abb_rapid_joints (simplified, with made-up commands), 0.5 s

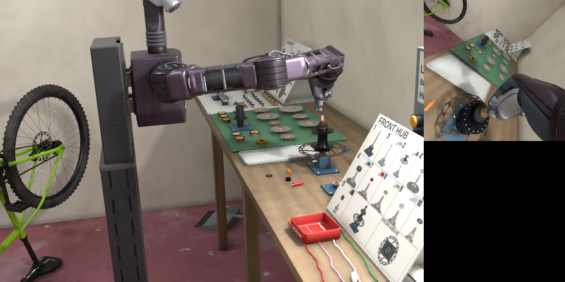R joints 99 35 -99 75 127 -64 -53, 556 -81 213, 0 0 -100, 10 100 0, 4, tips 13 28 105, 13 51 106, 5 38 53, -9 36 47, -18 35 43. Torso joints 663. Base. Camera -22 -1746 673, 12 94 -30, 99 -15 -6
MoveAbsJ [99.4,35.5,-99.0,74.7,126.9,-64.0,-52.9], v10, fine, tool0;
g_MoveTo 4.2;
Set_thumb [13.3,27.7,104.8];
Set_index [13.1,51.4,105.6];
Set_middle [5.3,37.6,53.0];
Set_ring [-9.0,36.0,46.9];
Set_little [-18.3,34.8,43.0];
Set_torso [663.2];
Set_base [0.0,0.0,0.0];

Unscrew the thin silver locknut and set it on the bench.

MoveAbsJ [109.9,43.3,-116.1,113.3,94.0,-36.9,7.5], v400, fine, tool0;
g_MoveTo 0.0;
Set_thumb [16.0,48.8,96.7];
Set_index [17.3,30.0,96.4];
Set_middle [5.2,37.6,52.9];
Set_ring [-9.2,36.2,46.5];
Set_little [-17.9,34.7,43.1];
Set_base [0.1,0.0,0.0];
